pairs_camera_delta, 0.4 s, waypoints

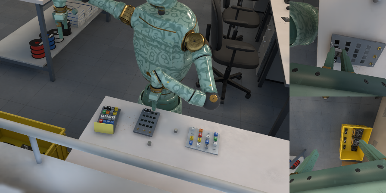R -468 -375 1571, -7 76 65, 1 65 -76, 110. L 54 58 1498, -6 77 63, -32 59 -74, 17. Base. Camera 1817, 7 -76 -65

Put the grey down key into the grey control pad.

R: position x=+0 y=+0 z=-1 | L: position x=-7 y=-3 z=+5 rotation rx=+0.6 ry=-1.5 rz=-1.4 grip=-17 | base forward=+0 left=+0 turn_left=+0.0
